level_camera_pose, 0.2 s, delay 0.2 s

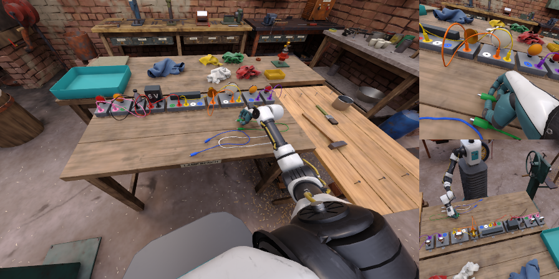R 191 568 603, -45 89 3, -3 -5 100, 2, tips 17 34 106, 18 58 108, 6 44 65, -10 41 58, -22 41 53. Base. Camera 1390, 2 78 63, 100 -3 0
R548642401455589503497495600002t500500500i500500500m500500500r500500500l500500500 B500500500

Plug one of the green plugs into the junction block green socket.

R539638389481597518472478593000t501508496i502491495m500501498r499501498l500501499
